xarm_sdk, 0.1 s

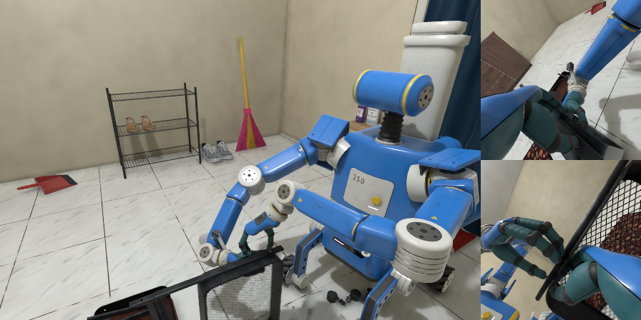R 488 -90 348, -85 45 26, 47 88 0, 5, tips 14 32 124, 16 61 126, 7 44 69. L 513 -107 385, -8 4 -100, -86 50 9, 50, tips 15 -14 124, 22 -79 125, 4 -79 126. Base. Camera 956 411 983, -54 -74 -40, -81 59 0
right.set_servo_cartesian([488.0, -90.5, 347.9, -0.8, -75.1, -27.2])
right.set_gripper_position(48)
right.move_thumb(14.4, 32.3, 124.2)
right.move_index(15.6, 61.4, 125.8)
right.move_middle(6.8, 44.0, 69.3)
left.set_servo_cartesian([513.2, -107.5, 384.6, 174.8, -0.2, -120.2])
left.set_gripper_position(441)
left.move_thumb(15.2, -14.1, 124.4)
left.move_index(21.5, -78.9, 125.2)
left.move_middle(4.1, -79.1, 125.9)
base.move(0.0, 0.0, 0.0)

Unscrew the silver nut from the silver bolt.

right.set_servo_cartesian([488.6, -90.7, 346.5, -0.8, -74.9, -27.3])
right.set_gripper_position(7)
right.move_thumb(15.4, 37.3, 124.2)
right.move_index(16.6, 55.4, 125.8)
right.move_middle(5.8, 44.0, 74.3)
left.set_servo_cartesian([512.7, -106.0, 369.6, 175.7, 0.0, -119.9])
left.set_gripper_position(309)
left.move_thumb(20.3, -20.4, 124.7)
left.move_index(21.6, -79.1, 125.2)
left.move_middle(4.1, -79.2, 124.9)
base.move(-0.1, 0.1, 0.0)
